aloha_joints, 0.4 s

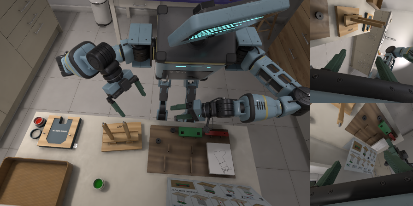R joints 115 71 -43 127 -68 91 -171, 397 -256 387, 34 44 -83, -80 60 -1, 110. L joints 120 36 -94 125 -73 24 70, 367 -70 260, -11 -89 -44, -7 -43 90, 75. Torso joints 390. Base. Camera 740 -169 973, -51 0 -86, -3 100 1
[2.090, 0.624, -1.633, 2.179, -1.276, 0.423, 1.220, 0.68, 2.002, 1.231, -0.757, 2.216, -1.190, 1.588, -2.979, 1.00, 0.390, 0.000, 0.000, 0.000]

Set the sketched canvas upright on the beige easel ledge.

[2.090, 0.623, -1.634, 2.179, -1.277, 0.422, 1.221, 0.68, 2.002, 1.232, -0.756, 2.217, -1.189, 1.587, -2.979, 1.00, 0.390, 0.003, 0.065, 0.026]
